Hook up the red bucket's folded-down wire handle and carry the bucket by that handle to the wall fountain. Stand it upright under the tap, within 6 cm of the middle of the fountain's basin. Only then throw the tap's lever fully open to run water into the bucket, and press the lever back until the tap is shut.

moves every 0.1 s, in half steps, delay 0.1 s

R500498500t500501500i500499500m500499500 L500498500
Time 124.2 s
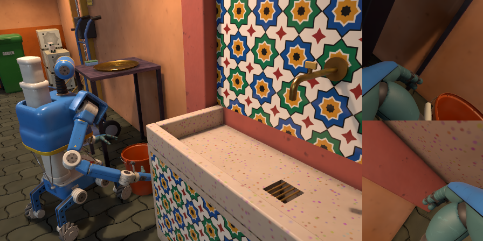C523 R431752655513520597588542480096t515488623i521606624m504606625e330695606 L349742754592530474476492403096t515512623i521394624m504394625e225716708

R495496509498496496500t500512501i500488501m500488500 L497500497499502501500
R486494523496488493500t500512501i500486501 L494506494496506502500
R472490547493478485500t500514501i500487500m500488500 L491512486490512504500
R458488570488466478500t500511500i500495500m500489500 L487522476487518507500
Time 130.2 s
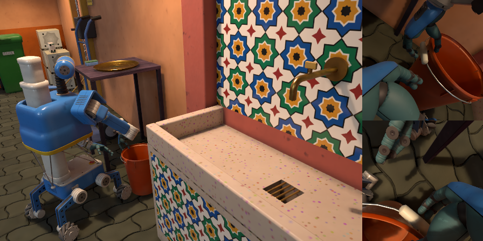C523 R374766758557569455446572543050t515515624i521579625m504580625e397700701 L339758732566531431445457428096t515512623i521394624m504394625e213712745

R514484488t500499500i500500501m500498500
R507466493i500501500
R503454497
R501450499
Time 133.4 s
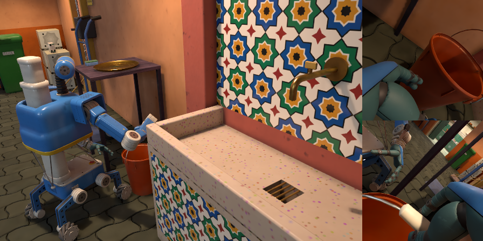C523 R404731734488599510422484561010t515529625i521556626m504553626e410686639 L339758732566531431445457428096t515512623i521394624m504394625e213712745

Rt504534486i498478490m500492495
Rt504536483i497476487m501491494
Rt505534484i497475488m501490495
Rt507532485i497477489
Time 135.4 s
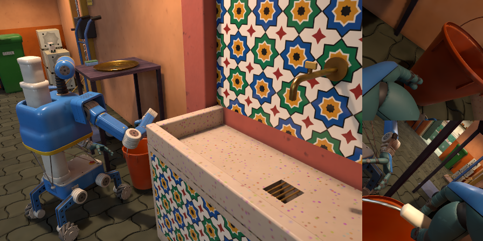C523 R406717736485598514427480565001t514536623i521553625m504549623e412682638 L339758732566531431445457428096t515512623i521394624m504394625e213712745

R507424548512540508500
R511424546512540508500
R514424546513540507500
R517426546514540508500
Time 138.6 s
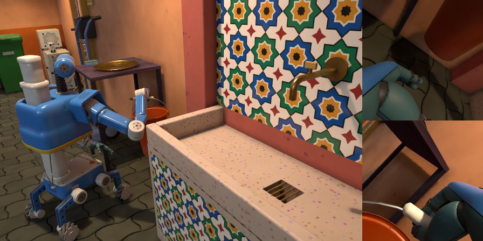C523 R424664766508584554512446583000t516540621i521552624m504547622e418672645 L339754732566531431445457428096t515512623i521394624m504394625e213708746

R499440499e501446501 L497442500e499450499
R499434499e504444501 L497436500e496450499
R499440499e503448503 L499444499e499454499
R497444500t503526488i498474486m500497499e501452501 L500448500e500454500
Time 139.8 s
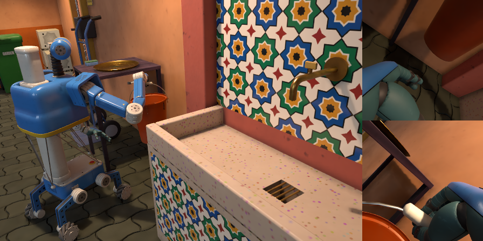C523 R424635766508584554512446583000t515540621i521552624m504548623e419644646 L339725732566531431445457428096t515512623i521394624m504394625e213681745

R496448499e500452500 L499450499e500452500
R496446499e500450500 L499448499e500452500
R497448500e500452500 L499452501e501452501
R497448500e500452500 L499450501e501452501
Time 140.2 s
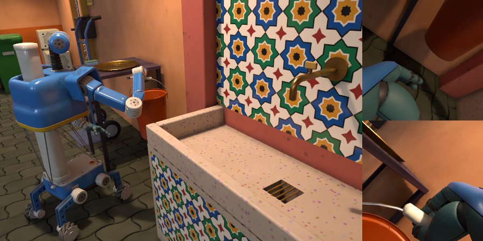C523 R424626766508584554512446583000t515540621i521552624m504548623e419635646 L339716732566531431445457428096t515512623i521394624m504394625e213672745

R499446499e500452500 L497450500e500452500
R497446497e500452500 L499448499e500452500
R497446497t504525489m501496498e500452500 L499450499e500452500
R496446499e500450500 L499448499e501452501
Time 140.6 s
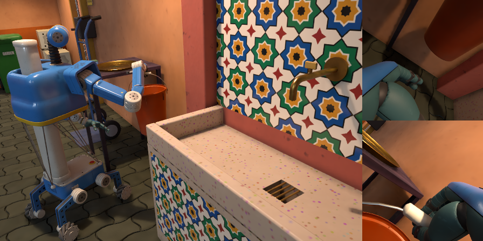C523 R424617766508584554512446583000t515540621i521552624m504548623e419626646 L339707732566531431445457428096t515512623i521394624m504394625e213663745

R497448500e500452500 L497452500e500452503
R497448500e500452500 L497452500e500452503
R497448500e500452500 L497450500e501452501
R496446499e500450500 L499448499e500452500
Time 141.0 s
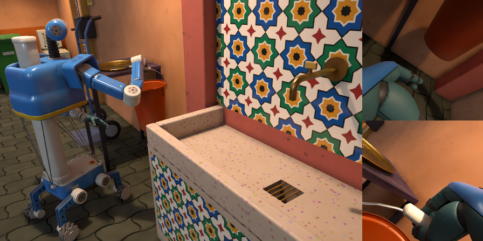C523 R424608766508584554512446583000t515539621i521551624m505547623e419616646 L339698732566531431445457428096t515512623i521394624m504394625e213654745

R496446499e500450500 L499450499e500452500
R496448499e499452499 L499452499e501452501
R496456499e497456497 L497460500e503454503
R496466499e497466497 L497470500e503462503
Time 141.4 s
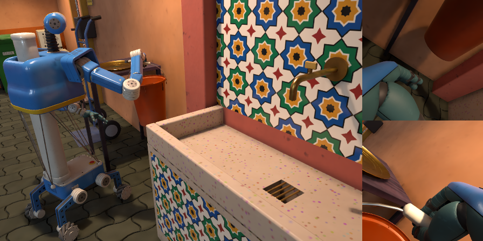C523 R424599766508584554512445583000t515539621i521551624m505547623e419607646 L339689732566531431445457428096t515512623i521394624m504394625e213644745

R497478497e499480499 L497480500e501476501
Re500492500 Le501490501
R499492499
hold
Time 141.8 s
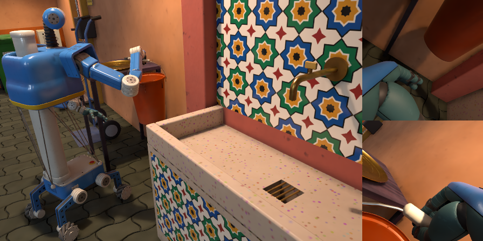C523 R424595766508584554512446583000t515539621i521551624m505547623e418603645 L339685732566531431445457428096t515512623i521394624m504394625e213639746

L499496499
hold
hold
R496492499 L497494500
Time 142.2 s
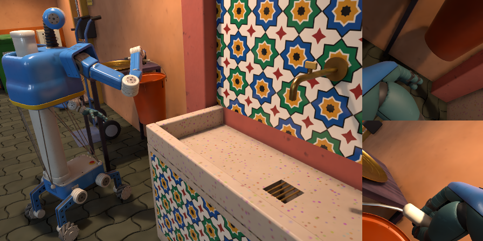C523 R424595766508584554512446583000t515539621i521551624m505547623e418603645 L339685732566531431445457428096t515512623i521394624m504394625e213639746

R496486499e500490500 L497488500e500492500
R496476499e500482500 L497480500e500482500
R496466499e500470500 L499470499e501472501
R496458499e500464500 L499462499e501464501
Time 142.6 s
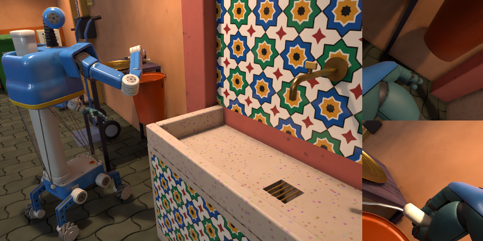C523 R424594766508584554512446583000t515539621i521551624m505547623e418601645 L339683732566531431445457428096t515512623i521394624m504394625e213638745

R496450499e500454500 L499452499e500456500
R497442497e501448501 L497446500e499452499
R497434497e504444501 L497438500e497452497
R496438499e503448503 L497442500e499454499
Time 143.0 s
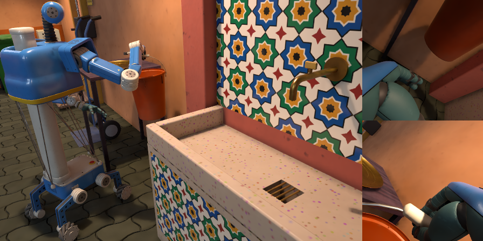C523 R424585766508584554512446583000t515539621i521551624m505547623e418593645 L339675732566531431445457428096t515512623i521394624m504394625e213630745

R497442500e503450503 L499446499e500454500
R497448500t505525489i498474485e501452501 L499450499e501452501
R497446500e500452500 L499448499e501452501
R496446499e500452500 L497448500e500452500
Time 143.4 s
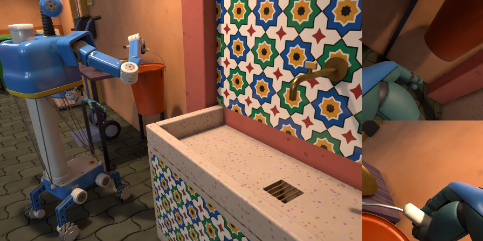C523 R424575766508584554512446583000t515539621i521551624m505547623e419583646 L339665732566531431445457428096t515512623i521394624m504394625e213621745

R496448499e500454500 L497452500e500452500
R496446499e500452500 L497450500e500452500
R496448499e500452500 L497452500e501452501
R496446499e500450500 L497450500e501452501
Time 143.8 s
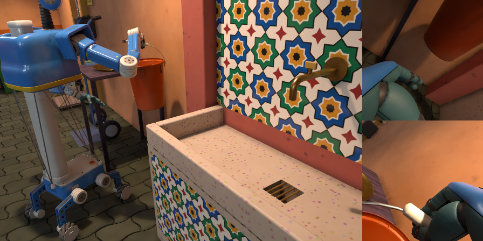C523 R424566766508584554512446583000t515539621i521551624m505547623e419574646 L339656732566531431445457428096t515512623i521394624m504394625e213612745

R496444499e500450500 L497448500e501452501
R496446499e500450500 L499448499e501452501
R496444499e500450500 L499448499e500452500
R496448499e500452500 L499452499e501452501
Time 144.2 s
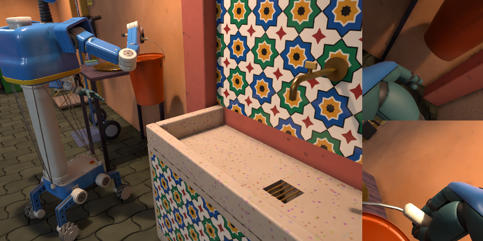C523 R424557766508584554512445583000t515539621i521551624m505547623e419565646 L339647732566531431445457428096t515512623i521394624m504394625e213602745

R496446499e500452500 L497450500e500452500
R496446499e500450500 L497448500e499452501
R496450499e500454500 L496452499e499454501
R496450499e500454500 L496452499e499454501
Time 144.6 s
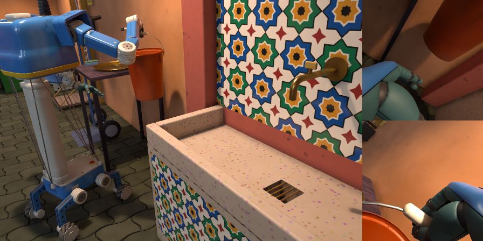C523 R424547766508584554512446583000t515539621i521551624m505547623e419556646 L339637732566531431445457428096t515512623i521394624m504394625e213593745

R496450499e500454500 L497452500e500454500
R496446499e500452500 L497450500e500454500
R496448499e500452500 L499452499e501454501
R496446499e500452500 L497450497e501452501
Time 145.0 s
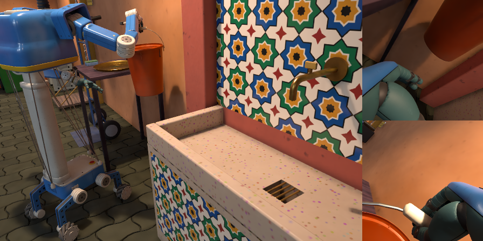C523 R424539766508584554512446583000t515539621i521551624m505547623e419547646 L339629732566531431445457428096t515512623i521394624m504394625e213584745

R496446499e500452500 L497450500e501452501
R496446499e500452500 L497448500e500452500
R496448499e500452500 L497450500e501452501
R496454499e499454499 L496456499e503452503
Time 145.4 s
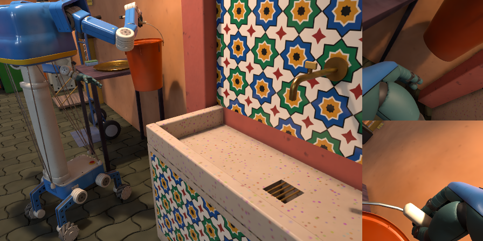C523 R424530766508584554512446583000t515539621i521551624m505547623e419538646 L339620732566531431445457428096t515512623i521394624m504394625e213575745

R496460499e497460497 L496464499e504456504
R494470497e497472497 L496474499e503468503
R494482497e499486499 L499484499e501484501
R497490497
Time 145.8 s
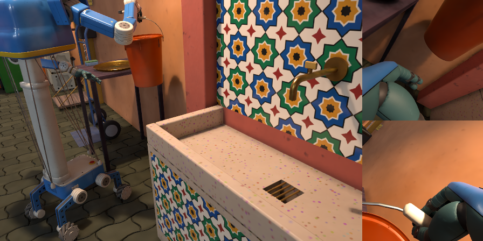C523 R424523766508584554512445583000t515539621i521551624m505547623e418530645 L339613732566531431445457428096t515512623i521394624m504394625e213567746

hold
hold
hold
L496496499
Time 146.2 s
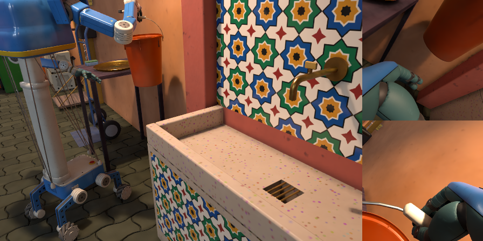C523 R425522766508584554512446583000t515539621i521551624m505547623e418530645 L339612732566531431445457428096t515512623i521394624m504394625e213566746

hold
B496496499
B489489498
B480481496
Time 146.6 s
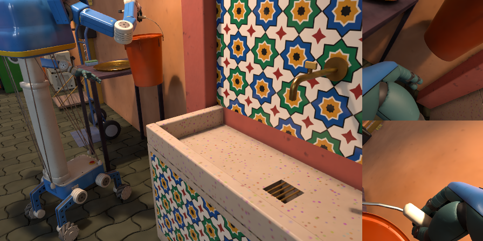C523 R425522766508584554512446583000t515539621i521551624m505547623e418530644 L339612732565531431445457428096t515512623i521394624m504394625e213566745

B472473495
B464465493
B458459492
B454456491
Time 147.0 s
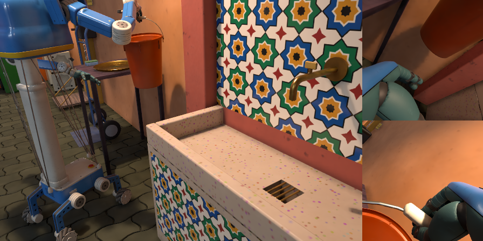C523 R427522751509584553513446583000t515539621i521551624m505547623e420530628 L341612717565530430444457429096t515512623i521394624m504394625e216566731

B451454491
B450453490
B450453490
B453456491
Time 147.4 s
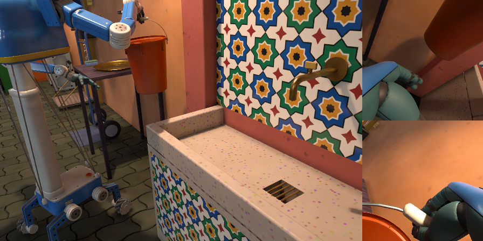C523 R434522718510584554515446582000t515539621i521551624m505547623e422530597 L347612688563531429442457431096t515512623i521394624m504394625e222566706

R493494502 B457459492
B462464492
B469470494
B477478496
